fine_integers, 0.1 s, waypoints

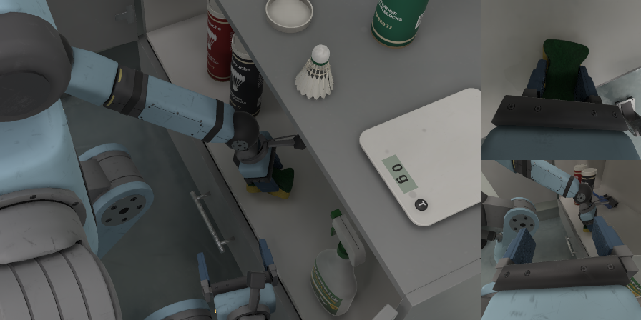R 339 -102 277, 23 97 -7, 97 -22 7, 94. L 544 116 50, 35 -24 -91, -59 -81 -1, 45. Camera 84 -531 1421, 26 44 -86, 89 -44 4
33903,-10235,27678,-14075,-11952,-13854,9400,54407,11591,4968,28028,-9153,6257,4456

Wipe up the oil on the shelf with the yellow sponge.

33887,-10212,27692,-14078,-11952,-13854,9400,52212,6500,7132,26635,-11798,5876,4300
